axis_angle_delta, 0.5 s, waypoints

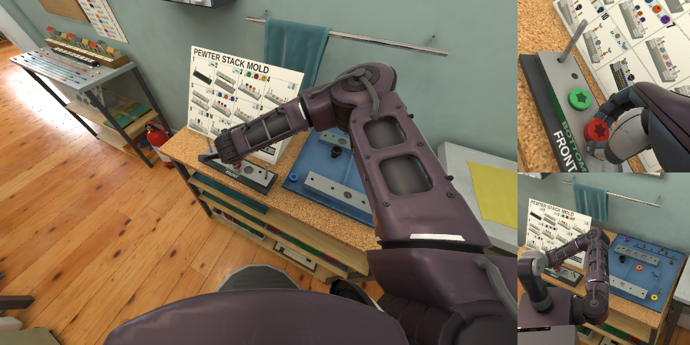R 493 61 42, 0 0 -100, 100 -3 0, 25, tips 12 20 104, 20 57 105, 5 57 105, -8 36 47, -18 35 43. Base. Camera 123 -3 509, 57 -2 -82, -3 -100 0

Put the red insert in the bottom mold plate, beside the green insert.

position: 0.0 0.0 0.0; rotation: -0.70 0.72 -0.04 0.1; gripper: 3.5; thumb: 0.0 -0.6 0.0; index: 0.0 0.6 0.0; middle: 0.0 0.6 0.0; ring: 0.0 0.0 0.0; little: 0.1 -0.1 0.1
base: 0.0 0.0 0.0
